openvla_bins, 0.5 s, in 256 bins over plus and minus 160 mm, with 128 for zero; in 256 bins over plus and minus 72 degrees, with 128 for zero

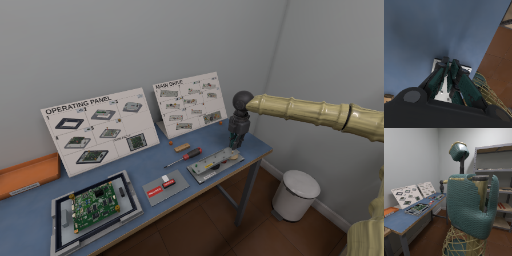R 211 79 839, 0 82 58, 52 49 -70, 8. Base. Head -20 35. Camera 606, 0 -81 -58

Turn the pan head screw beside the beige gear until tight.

126 126 129 128 109 115 52 128 128 128 128 128
